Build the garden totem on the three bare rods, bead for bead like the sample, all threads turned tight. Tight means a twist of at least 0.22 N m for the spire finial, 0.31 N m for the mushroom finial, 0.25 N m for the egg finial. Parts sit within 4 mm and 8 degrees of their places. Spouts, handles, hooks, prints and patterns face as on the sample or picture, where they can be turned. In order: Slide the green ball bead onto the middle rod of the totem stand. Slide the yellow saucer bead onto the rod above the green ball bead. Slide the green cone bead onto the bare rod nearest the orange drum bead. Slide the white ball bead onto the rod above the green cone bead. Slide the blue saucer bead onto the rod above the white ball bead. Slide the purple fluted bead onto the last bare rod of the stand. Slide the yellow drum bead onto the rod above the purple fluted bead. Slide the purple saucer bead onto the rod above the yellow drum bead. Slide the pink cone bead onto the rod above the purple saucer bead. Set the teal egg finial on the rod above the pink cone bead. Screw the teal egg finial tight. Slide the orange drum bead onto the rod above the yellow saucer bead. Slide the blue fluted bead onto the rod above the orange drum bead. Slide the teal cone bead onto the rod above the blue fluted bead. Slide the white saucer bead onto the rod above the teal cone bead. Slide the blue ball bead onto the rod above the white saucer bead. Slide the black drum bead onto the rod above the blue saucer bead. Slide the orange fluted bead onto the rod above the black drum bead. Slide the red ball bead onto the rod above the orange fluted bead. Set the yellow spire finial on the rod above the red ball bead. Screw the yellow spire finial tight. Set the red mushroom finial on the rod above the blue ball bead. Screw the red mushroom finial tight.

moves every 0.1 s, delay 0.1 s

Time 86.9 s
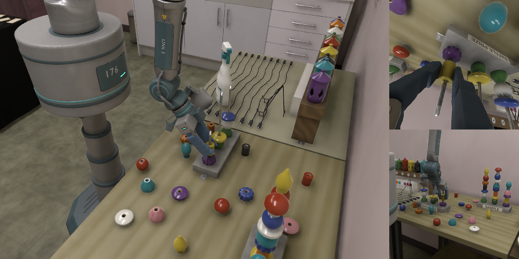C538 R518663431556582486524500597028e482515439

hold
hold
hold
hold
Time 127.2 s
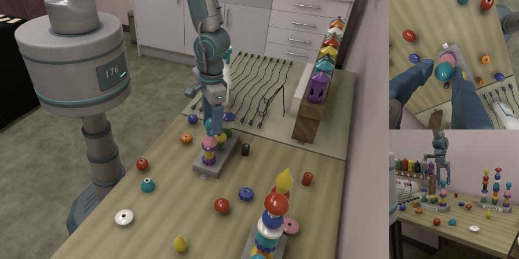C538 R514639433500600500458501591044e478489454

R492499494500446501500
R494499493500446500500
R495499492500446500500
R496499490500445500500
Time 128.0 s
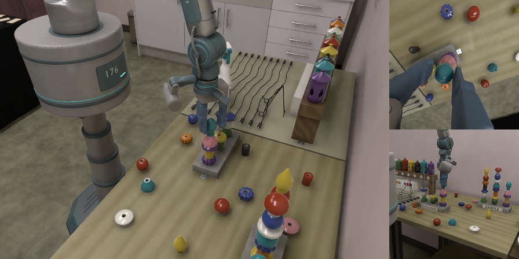C538 R511640426500600500411500455044e475490449

R502498499500480500460
R501498501499494500460
R500499502499500500460
R499499501
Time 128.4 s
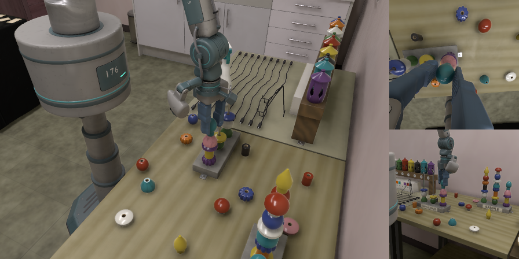C538 R512639425500600500425500434035e475490449

hold
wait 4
R498499502500512500500
R497499504500526500500
R496500507500540500500
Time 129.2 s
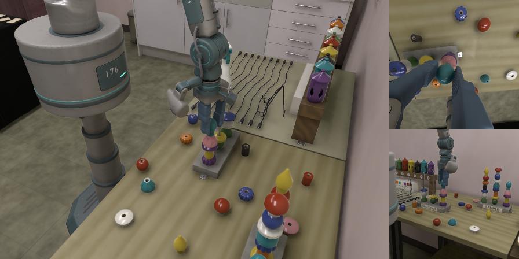C538 R512639425500600500420500440035e475490449

R497500509500549500500
R499500510500553500500
R501500511500554500500
R503500511500554499500
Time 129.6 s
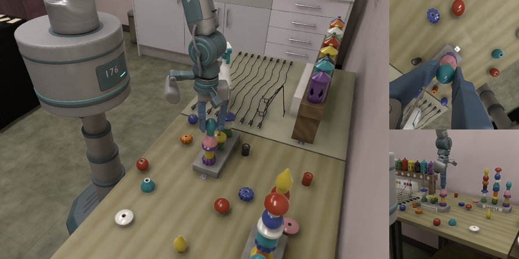C538 R511639428500600499400500504035e476489451

R505500510501554499500
R507500509501554499500
R508500508500553499500
R510500506500553499500
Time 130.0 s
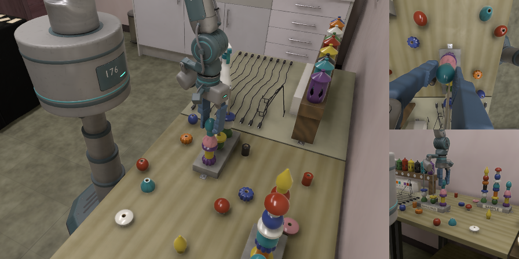C538 R512640431499600499435500576035e477489453

R511500504500554498500
R511500502500554498500
R512500500500554498500
R511500498499554498500
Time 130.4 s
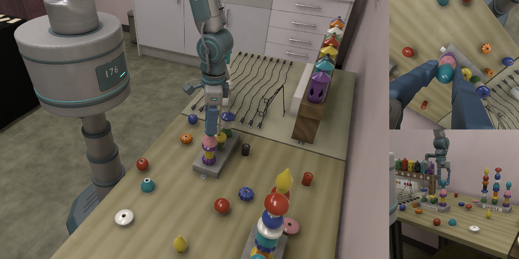C538 R515640432499600500511500599035e478490454

R511500496499553499500
R510500494499553499500
R509500493499554499500
R507500491498554499500
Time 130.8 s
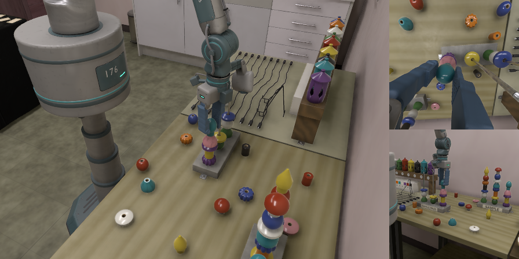C538 R518640431499600501579500561035e479492453

R505500490498554499500
R503500490498554500500
R501500490499554500500
R499500490499554500500
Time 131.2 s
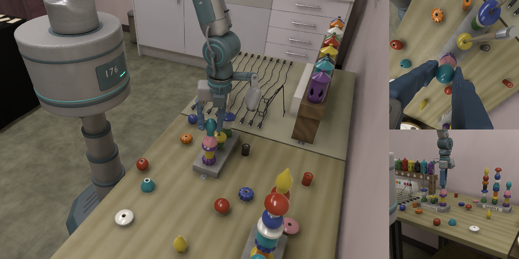C538 R519640427500600501599500483035e479493451

R497500491499554500500
R495500492499554501500
R494500494499554501500
R493500496499554501500
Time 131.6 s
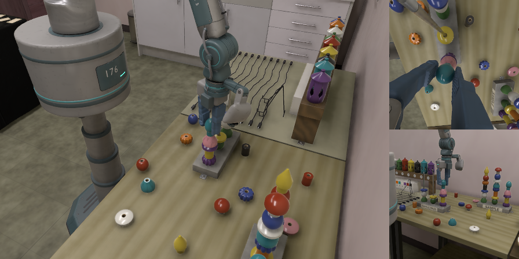C538 R518640424501600501556500417035e477493450

R492500498500553500500
R493500499500545500500
R494500500500535500500
R497500500500520501500
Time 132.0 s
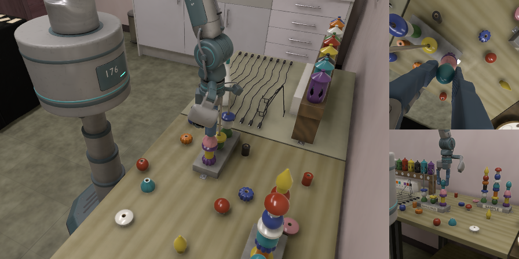C538 R514640424500600500483500401035e476492449

hold
hold
hold
R500500499500500500510
R500500499500500500509
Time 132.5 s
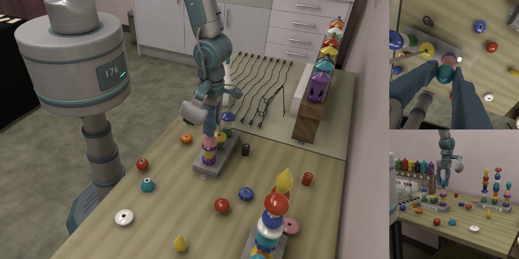C538 R514640424500600500466500406035e476492449

hold
hold
hold
hold
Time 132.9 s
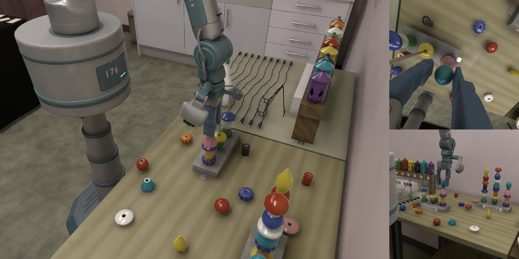C538 R514640423500600500466500406044e476492448

hold
R501499499500487500500
R503499498500473499500
R506499498500460499500
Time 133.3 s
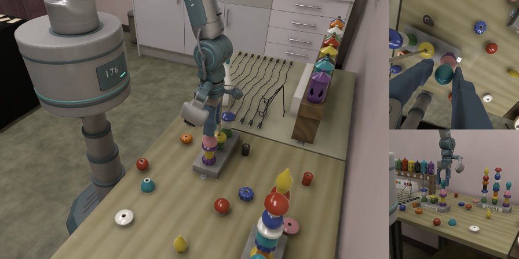C538 R514640423500600500473500404044e476492448

R508498500499451500500
R509499503499446500500
R509499506500446500500
R508499507500446500500
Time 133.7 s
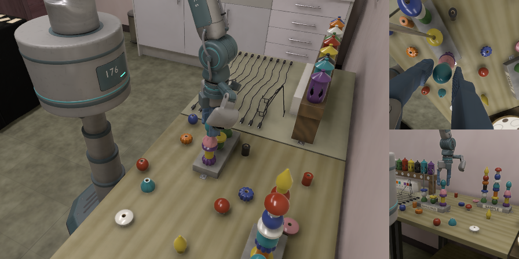C538 R517640423500600500541500409044e477493449

R506499508500446500500
R504499509500445500500
R502499510500445500500
R500499511500446500500
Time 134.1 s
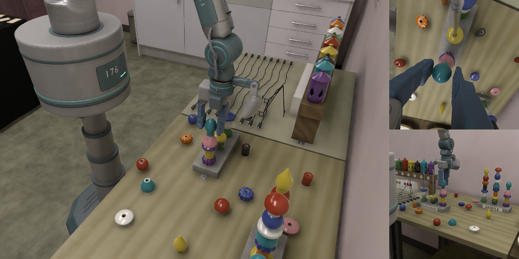C538 R521640426499600500594500467044e479494451

R498498511500446500500
R497498510501446500500
R495499509501446500500
R493499508500446500500
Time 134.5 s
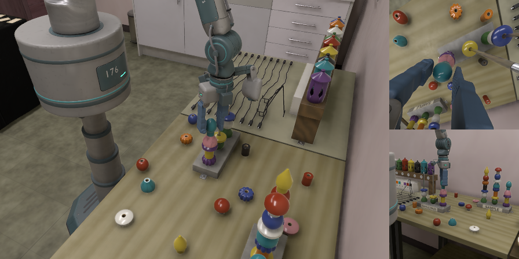C538 R520640430500600500589501546044e480493454

R491498507500445500500
R490498506500445500500
R489499504500446500500
R489499501500446500500
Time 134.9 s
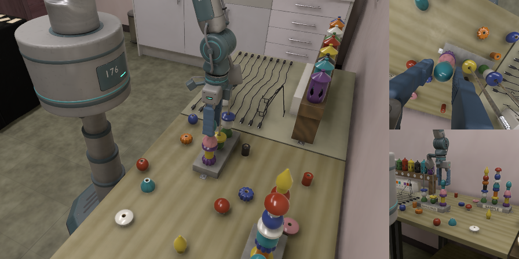C538 R517640433500600499526501596044e479491455

R489499499500446500500
R490499497500446501500
R490499495500445501500
R492499493500445500500
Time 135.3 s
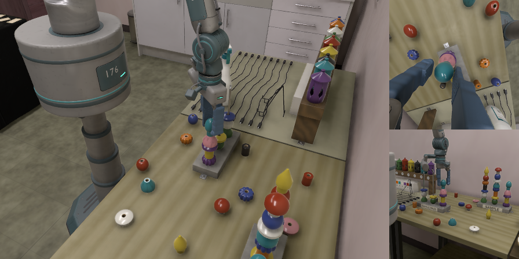C538 R513640433500600500448501586044e478490454

R494498492500446500500
R495498492500446501500
R497499491500445500500
R499499491500445500500
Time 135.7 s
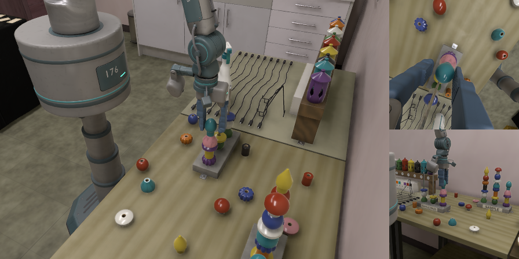C538 R510640429500600500402500521044e476489451

R501499491499447500500
R502499493499455500500
R502499495500465500460
R502499499500481500460
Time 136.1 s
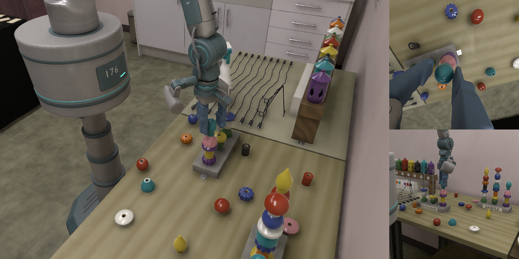C538 R511640425500600500415500447044e475490449

R501499501500494500460
R500499502499499500462
hold
hold
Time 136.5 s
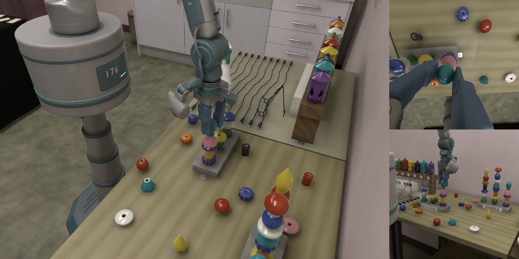C538 R512640425500600500426500433035e475491449

hold
hold
R498499503500513500500
R497499505500527500500
R496500507500540500500
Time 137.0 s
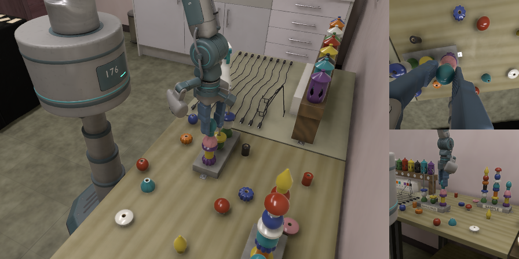C538 R511640425500600500418500443035e475491449

R497500509500550500500
R499500511500554500500
R501500511501553499500
R502500510501546499500
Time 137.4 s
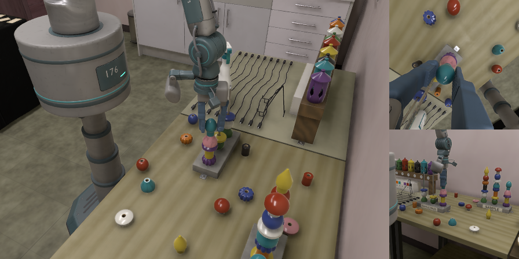C538 R511640428500600499401500513035e476490451

R503500508501537499500
R504500507501531499500
R504500506500528499500
R505500506500527499500
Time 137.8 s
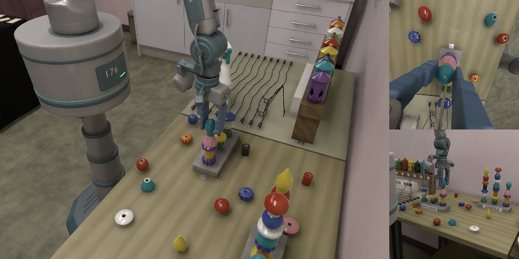C538 R511640431499600500422500563035e477490452

R505500505500526499500
R506500505500526499500
R506500505500526499500
R507500504500526499500
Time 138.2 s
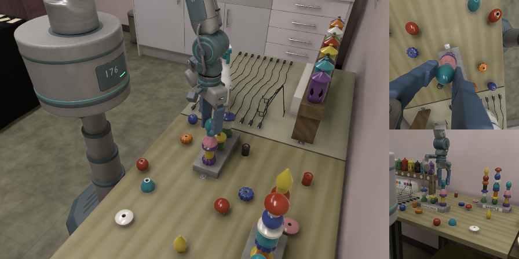C538 R513640432499600500453500588035e478490453

R507500504500524499500
R505500503500515499500
hold
hold
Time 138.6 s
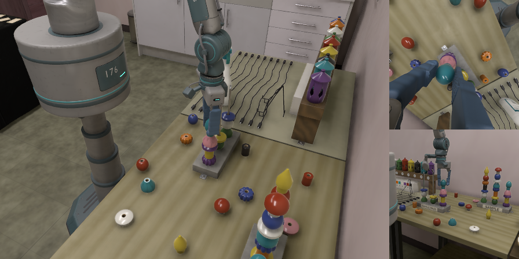C538 R514640432499600500480500598035e478490454

R505500502500512499500
R507500502500526499500
R508500501500539499500
R509500499499549499500
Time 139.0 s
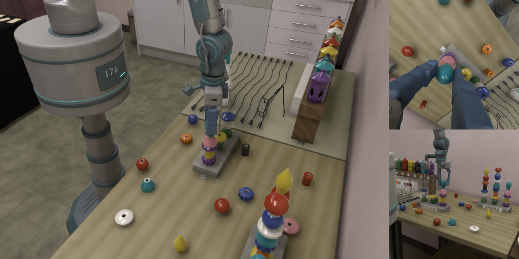C538 R515640432499600500506500600035e478491454

R510500497499554499500
R509500495499554499500
R508500493499554499500
R507500491499554499500
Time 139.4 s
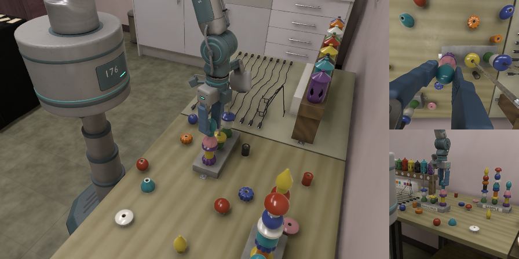C538 R518640431500600501575500566035e479492453

R505500490499555500500
R503500489499553500500
R501500490499545500500
R500500491499537500500
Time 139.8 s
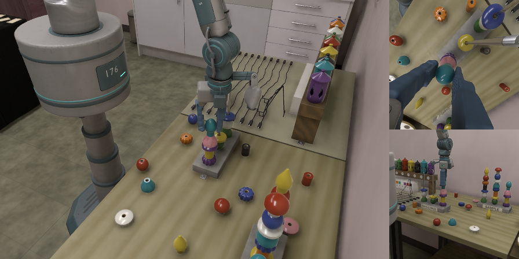C538 R519640428500600501600500493035e479493452

R499500492499532500500
R498500494499530500500
R498499495499529500500
R498499495499529500500
